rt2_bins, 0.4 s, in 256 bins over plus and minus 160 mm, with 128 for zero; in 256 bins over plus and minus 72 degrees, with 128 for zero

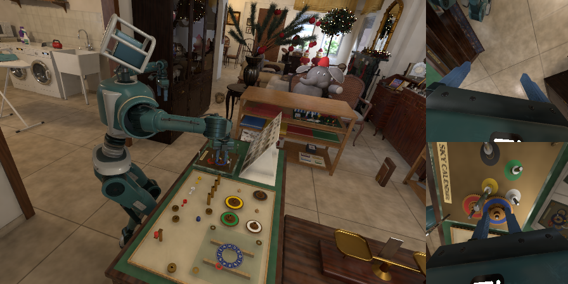R 456 -228 58, 0 1 -100, 94 -33 -1, 34. L 300 360 242, -1 0 -100, -9 100 0, 110. Base. Camera -107 -1097 714, 44 76 -47, 89 -46 9

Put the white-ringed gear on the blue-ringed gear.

0 127 124 157 128 128 128 177 128 128 128 128 128 128 0 128 128 128
